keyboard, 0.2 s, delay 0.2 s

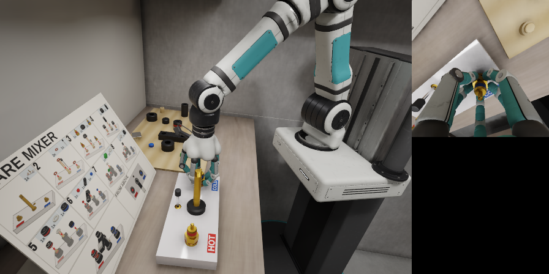R 12 448 564, 0 100 0, 100 0 -10, 28, tips 0 -20 147, 20 -6 148, 13 18 148, -14 18 147, -20 -6 148. Base. Camera 501, 3 48 88, 100 -7 0

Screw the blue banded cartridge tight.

> s1 e17 x19 thumb 0 16 -11 index -21 7 -19 middle -13 -18 -19 ring 13 -18 -18 little 21 7 -20
